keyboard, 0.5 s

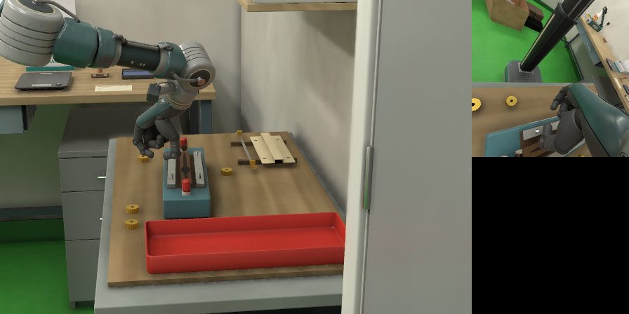R -153 520 1501, 11 99 1, -83 8 56, 16, tips 17 24 106, 18 66 108, 6 44 74, -10 40 66, -21 39 59. Base. Camera 623, 0 32 95, 100 0 0

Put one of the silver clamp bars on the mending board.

> d13 f13 w43 k3 q26 l2 x4 thumb 0 3 0 index 0 -2 0 middle 0 0 -1 ring 0 1 0
